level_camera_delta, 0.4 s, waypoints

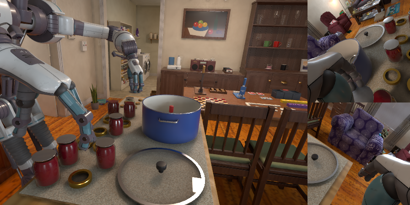R -190 177 318, 0 100 0, 99 0 -15, 119, tips 21 -14 152, 34 130 154, 9 130 155. L -101 262 1026, -1 100 0, -54 0 84, 39, tips 22 -28 153, 34 -85 154, 9 -90 155. Base. Camera 442, 1 32 95, 100 -4 0

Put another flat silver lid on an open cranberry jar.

R500500500t500500500i500500500m499500500 L476542483500500500485t501488498i499505499m500508498 B500500500
